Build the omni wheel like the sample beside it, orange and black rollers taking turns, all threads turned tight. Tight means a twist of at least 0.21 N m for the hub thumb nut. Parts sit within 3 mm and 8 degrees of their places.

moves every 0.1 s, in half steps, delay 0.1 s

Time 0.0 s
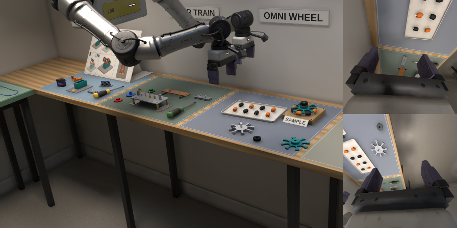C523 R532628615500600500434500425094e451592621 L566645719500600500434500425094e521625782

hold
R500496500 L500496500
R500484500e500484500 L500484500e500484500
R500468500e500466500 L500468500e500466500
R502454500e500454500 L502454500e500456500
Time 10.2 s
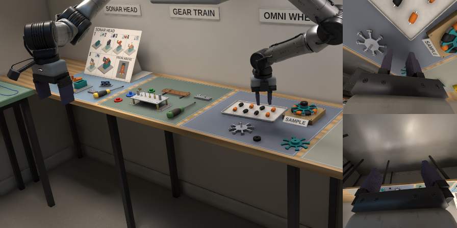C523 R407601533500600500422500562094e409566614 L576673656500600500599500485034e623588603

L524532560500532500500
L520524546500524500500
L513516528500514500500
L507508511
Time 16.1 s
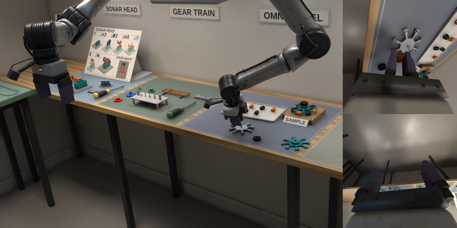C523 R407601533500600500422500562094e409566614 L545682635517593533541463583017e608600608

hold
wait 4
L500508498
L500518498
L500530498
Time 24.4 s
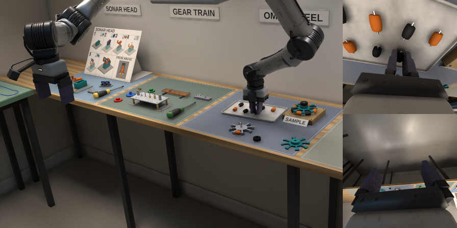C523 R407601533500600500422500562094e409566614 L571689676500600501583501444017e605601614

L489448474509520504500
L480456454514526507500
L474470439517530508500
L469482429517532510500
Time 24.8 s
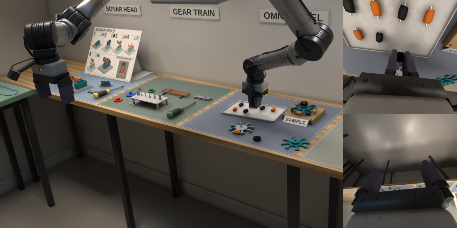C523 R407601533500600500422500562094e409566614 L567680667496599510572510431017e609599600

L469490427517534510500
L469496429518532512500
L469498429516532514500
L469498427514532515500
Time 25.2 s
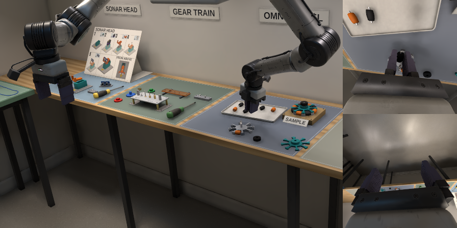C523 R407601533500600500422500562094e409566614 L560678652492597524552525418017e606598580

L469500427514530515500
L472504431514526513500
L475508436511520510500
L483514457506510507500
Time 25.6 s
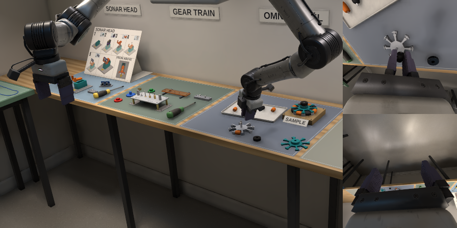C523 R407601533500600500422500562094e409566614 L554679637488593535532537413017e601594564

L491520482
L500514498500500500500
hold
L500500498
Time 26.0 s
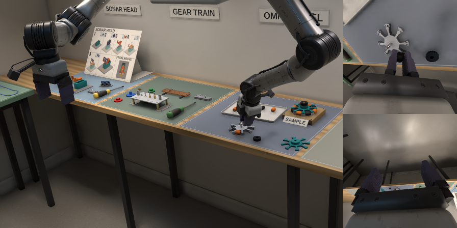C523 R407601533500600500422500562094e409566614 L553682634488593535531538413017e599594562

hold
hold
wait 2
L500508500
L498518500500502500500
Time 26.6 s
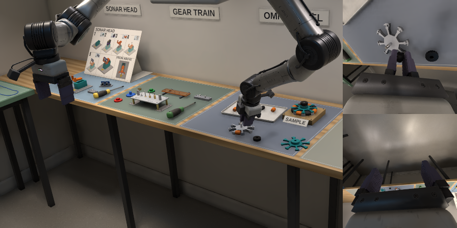C523 R407601533500600500422500562094e409566614 L553682634488593535531537413017e599594562

L498530500
L498540500
L500536500
L502526500
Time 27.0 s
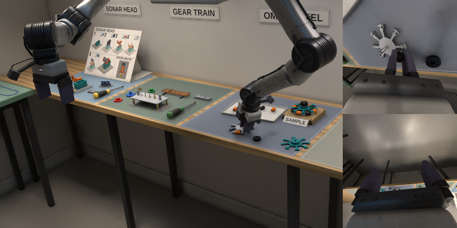C523 R407601533500600500422500562094e409566614 L553689634488593535530537412017e596596564

L502516500
L500512500
L500506500
hold
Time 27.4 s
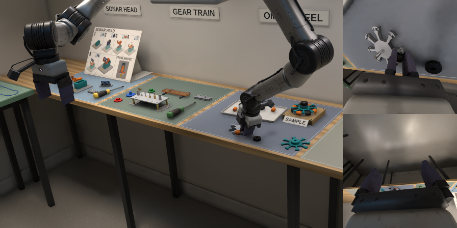C523 R407601533500600500422500562094e409566614 L553692635488593536530537412017e595598565

hold
hold
hold
L500500500500500500510
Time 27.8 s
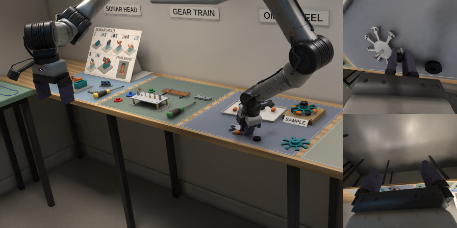C523 R407601533500600500422500562094e409566614 L553692634488593535530537412017e595598565

L500500500500500500507
hold
hold
hold
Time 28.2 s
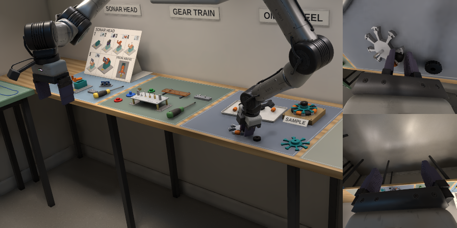C523 R407601533500600500422500562094e409566614 L553692634488593535530537412026e595598565

hold
L500496500
L500488500
L501476504500498500510
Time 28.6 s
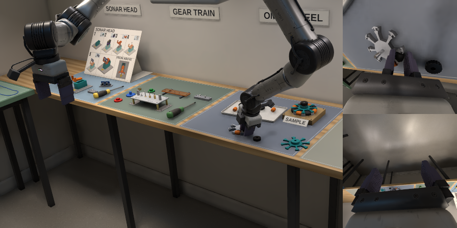C523 R407601533500600500422500562094e409566614 L553691635488593535530537412024e595598565

L499460513497494497500
L499450527497490495500
L497452552494482491500
L496464571491476488500
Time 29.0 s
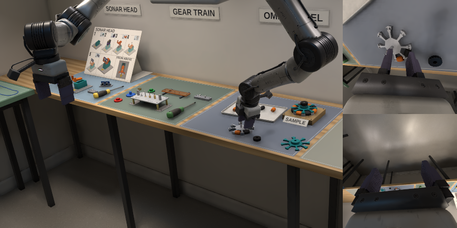C523 R407601533500600500422500562094e409566614 L553682640489594532538534414034e599597568

L495476586488472487500
L493486586486470487500
L496494588486470487500
L496498588487470489500
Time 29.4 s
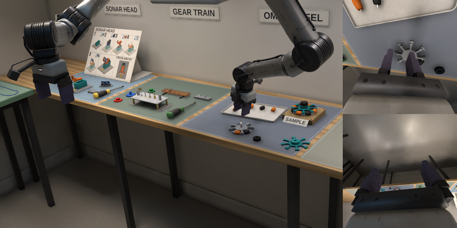C523 R407601533500600500422500562094e409566614 L552678656492597523556523421034e601601582

L495500586487470489500
L496500588487468491500
L494500588487468491500
L495500586485470491500
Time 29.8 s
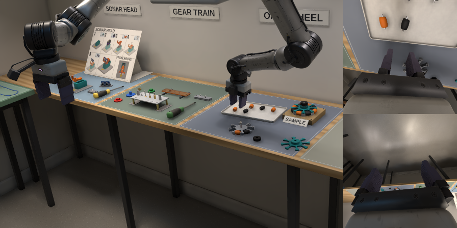C523 R407601533500600500422500562094e409566614 L551678677496599511577510436034e599605611

L494502574486472493500
L498504563488474495500
L500508539491480496500
L499510521493488498500
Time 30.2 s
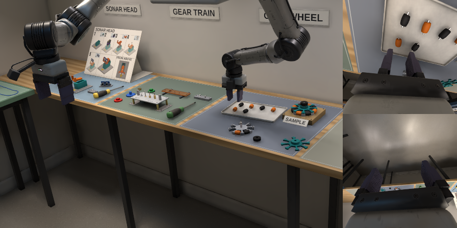C523 R407601533500600500422500562094e409566614 L550679690500600501587501451034e595604628

hold
hold
hold
hold
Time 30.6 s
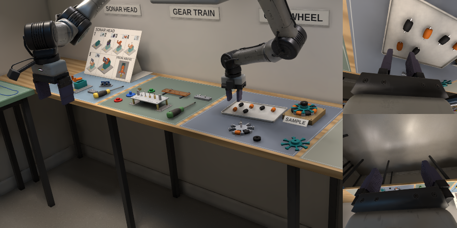C523 R407601533500600500422500562094e409566614 L550680691500600500588500453034e594604630

hold
L500512500
L500524500
L500540500
L500550500500502500500
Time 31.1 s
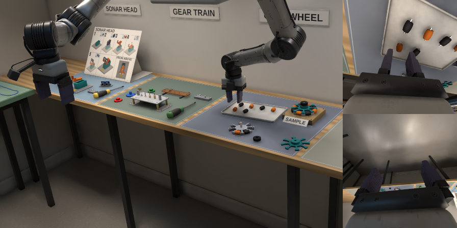C523 R407601533500600500422500562094e409566614 L550682691500600500588500453034e593604630

L498542500
L500526500
L500512500
L500504500
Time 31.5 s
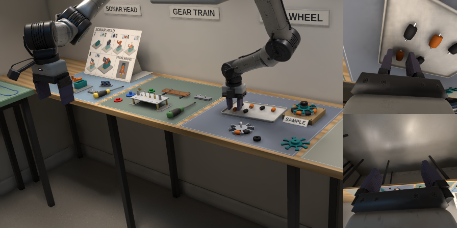C523 R407601533500600500422500562094e409566614 L550691691500600500588500452034e589606631

hold
L502500500500500500479
hold
L500500500
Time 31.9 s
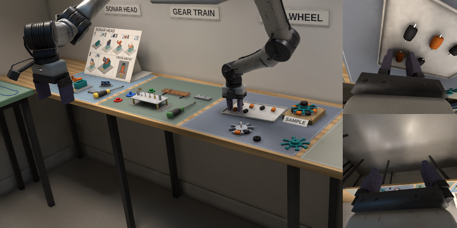C523 R407601533500600500422500562094e409566614 L550691691500600500588500452031e589606631

hold
hold
hold
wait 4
L500490500
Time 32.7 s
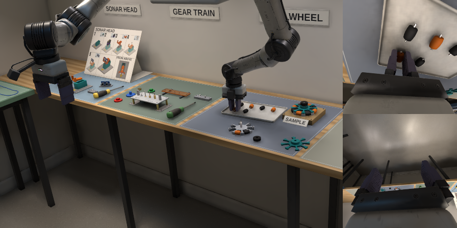C523 R407601533500600500422500562094e409566614 L550691691500600500588500452017e589606631

L500478498
L502462491503500503500
L504450476504498507500e539496459
L511452446505498513500
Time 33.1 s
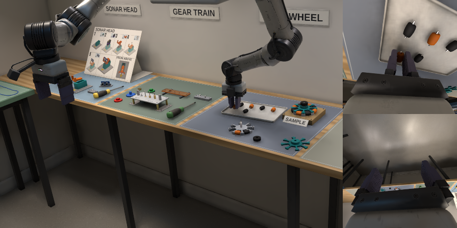C523 R407601533500600500422500562094e409566614 L550687691499600501588501452017e592605629

L514464420508498516500
L519478404509498520500
L518490400510498522500
L518496400510496522500
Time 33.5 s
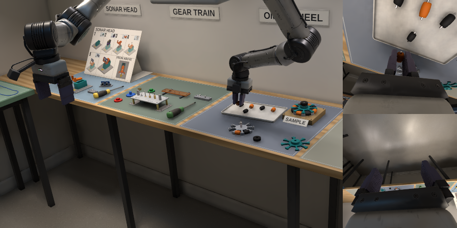C523 R407601533500600500422500562094e409566614 L553679676488599506588513454017e603603612

L516498401512496522500
L516500401511498520500
L519500404508498516500
L518504417505498513500
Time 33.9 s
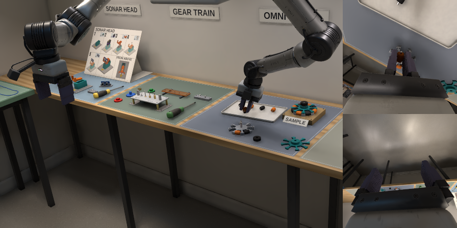C523 R407601533500600500422500562094e409566614 L557678652471595514585532458017e614593587

L514510432504500507500
L506516459
L502518483500500502500
L502512500
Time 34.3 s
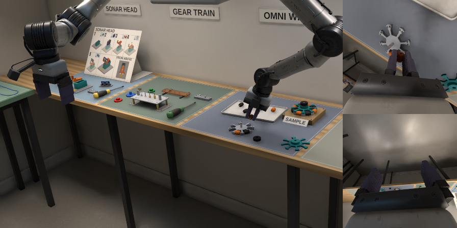C523 R407601533500600500422500562094e409566614 L559680640467593516583537459017e616590580

hold
hold
L500500500
hold
hold
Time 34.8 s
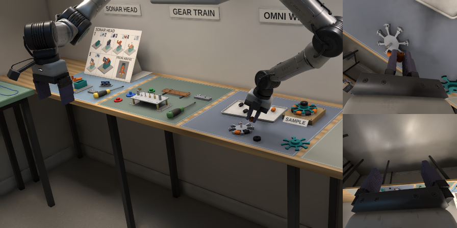C523 R407601533500600500422500562094e409566614 L560681640466593516583538459017e616590581

hold
L500508500
L500518500
L498532500
L498540500
L500536500
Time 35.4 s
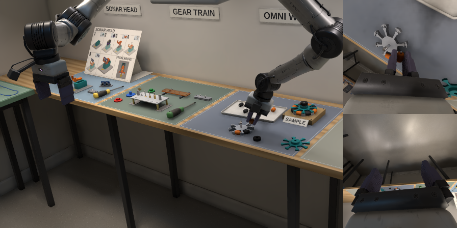C523 R407601533500600500422500562094e409566614 L559686640466593516583538459017e614593583

L501526498
L500516500
L500512500
hold
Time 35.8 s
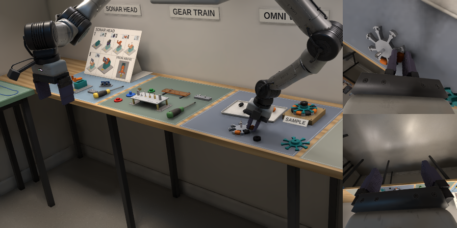C523 R407601533500600500422500562094e409566614 L559692640466593516583538459017e612594584

hold
hold
hold
hold
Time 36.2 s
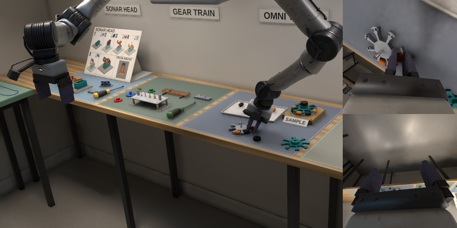C523 R407601533500600500422500562094e409566614 L560692640466593516583538459017e612595584

hold
L500500500500500500510
L500500500500500500507
hold
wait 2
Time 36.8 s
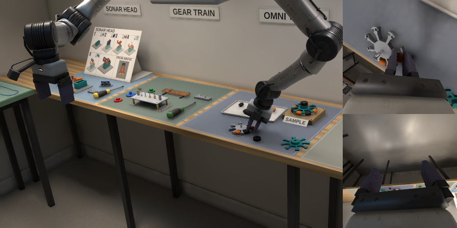C523 R407601533500600500422500562094e409566614 L560692640466593516583538459019e612595584

hold
hold
L500490500
L500480500500500500510
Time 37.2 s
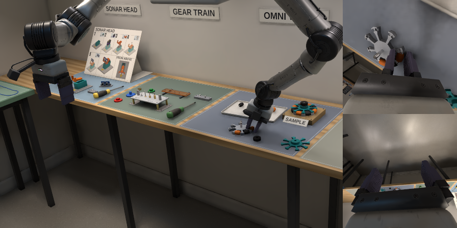C523 R407601533500600500422500562094e409566614 L559692640466593516583538459024e612595584

L501462510497502497500
L500450525495506495500
L501450553491512490500
L502460578488518487500
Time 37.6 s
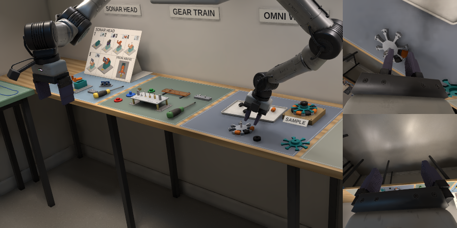C523 R407601533500600500422500562094e409566614 L560683643469594515583534456034e614593583

L500472597485522483500
L501484601485522483500
L501494601485522481500
L501498601487522481500e455534588
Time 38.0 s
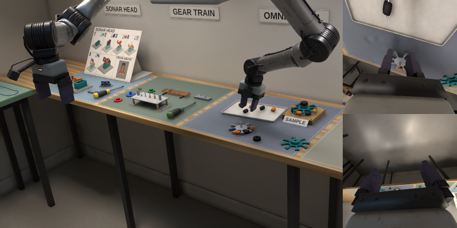C523 R407601533500600500422500562094e409566614 L560678664483598509578519440034e610598596

L501502591489522482500
L502504574489522482500
L504508548492516486500
L501510527496510491500
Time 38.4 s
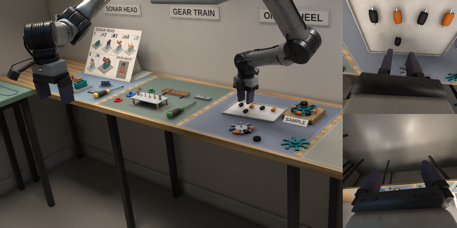C523 R407601533500600500422500562094e409566614 L560679681497600502569503427034e601604613

L500508508497506495500
L500504502500502498500
hold
hold
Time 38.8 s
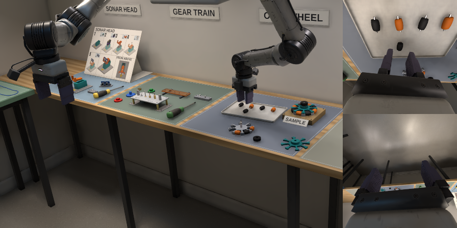C523 R407601533500600500422500562094e409566614 L560680684500600500566500425034e598605617

hold
L500510500
L500522500
L500540500
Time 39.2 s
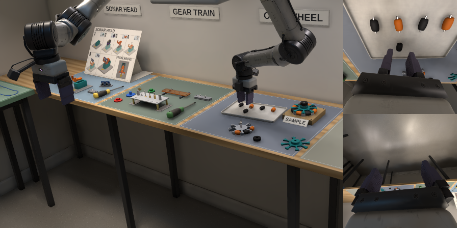C523 R407601533500600500422500562094e409566614 L561682683500600500566500425034e598605617

L498548500
L500542500
L500528500
hold
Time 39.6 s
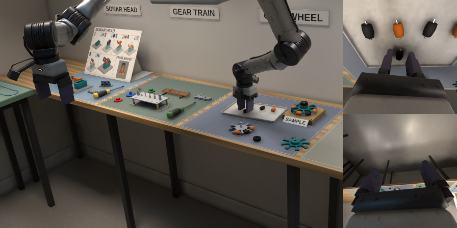C523 R407601533500600500422500562094e409566614 L560691684500600500566500425034e594607619

hold
L500500500
L500500500500500500478
L500500500
hold
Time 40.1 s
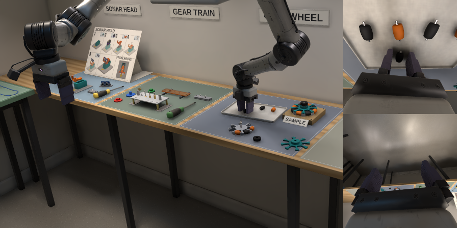C523 R407601533500600500422500562094e409566614 L560691684500600500566500425034e594607619

hold
hold
hold
hold
